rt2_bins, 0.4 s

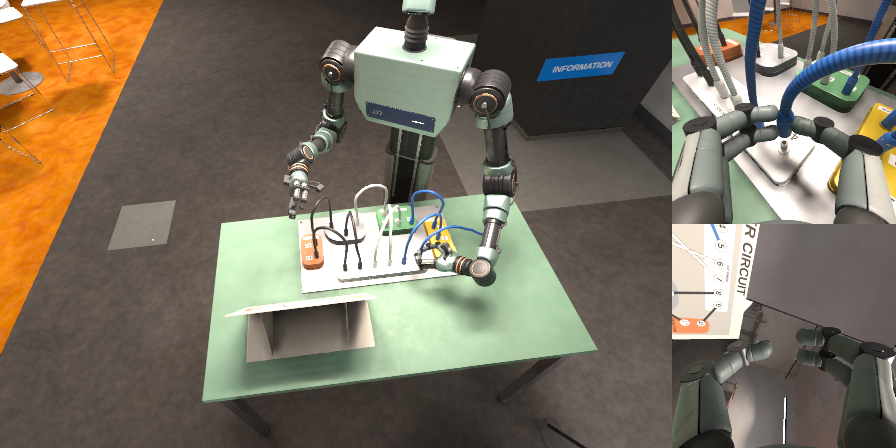R 533 -161 375, 90 44 -1, -17 36 92, 23, tips 0 -20 129, 12 19 131, -12 20 131. L 324 185 100, -25 -89 -38, -96 28 -3, 11, tips 0 15 130, 12 -13 130, -12 -12 131. Base. Camera 1088 278 1188, -54 -30 -78, -44 90 -4

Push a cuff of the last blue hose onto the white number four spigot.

0 128 128 128 128 128 128 209 128 128 128 128 128 128 128 128 128 127 128 114 128 128 128 255 128 128 128 128 128 128 128 128 128 128 128 128
